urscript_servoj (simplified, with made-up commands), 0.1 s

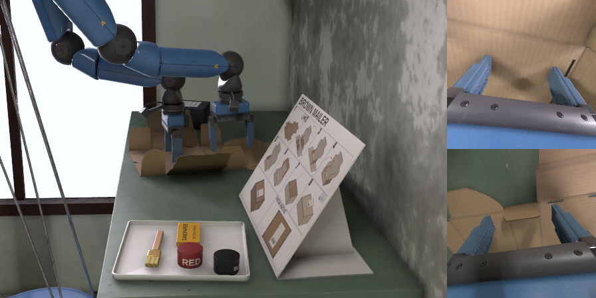R joints -13 31 53 -1 -81 -79, 605 -93 78, 5 0 -100, -100 -4 -5, 94. L joints -22 11 72 0 -83 24, 466 57 15, 1 0 -100, -4 100 0, 94. Torso joints 777. Base. Camera 160 -1714 593, 24 92 -30, 97 -25 2
right: servoj([-0.2333, 0.5445, 0.9176, -0.0133, -1.4183, -1.3718])
right: rq_move(0)
left: servoj([-0.3900, 0.1977, 1.2489, -0.0015, -1.4429, 0.4255])
left: rq_move(0)
set_torso([0.777])
set_base([0.000, 0.000, 0.0000])

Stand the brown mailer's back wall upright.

right: servoj([-0.2288, 0.6073, 0.6831, -0.0073, -1.2451, -1.3757])
left: servoj([-0.3850, 0.2007, 1.2084, 0.0046, -1.4058, 0.4189])
set_base([0.000, 0.000, 0.0003])
